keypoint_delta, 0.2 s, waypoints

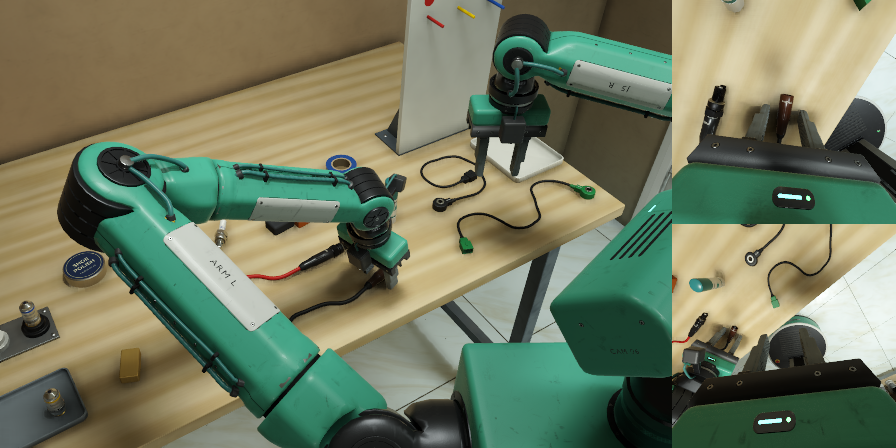R 257 676 853, 0 100 0, 100 0 1, 45. L 77 857 791, 16 97 19, 74 1 -67, 42. Camera 1673, 0 68 73, 100 0 0

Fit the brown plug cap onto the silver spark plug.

R500500500505500500496500500 L500500500500500500500500500
